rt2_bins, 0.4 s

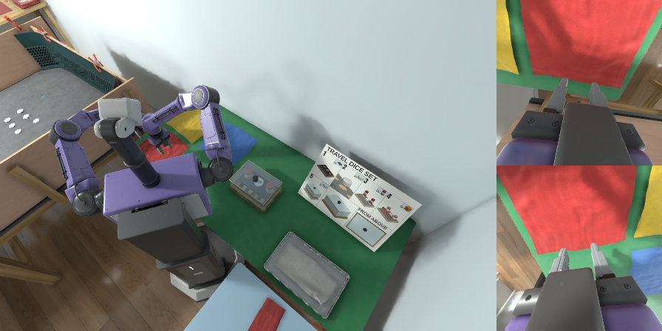R 430 14 86, 0 0 -100, 57 -82 0, 44. L 580 121 85, -1 0 -100, -58 82 1, 44. Base. Camera -464 -249 1146, 53 -11 -84, -27 -96 -4

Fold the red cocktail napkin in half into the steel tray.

0 127 129 92 128 128 128 135 127 129 93 128 128 128 136 128 128 128
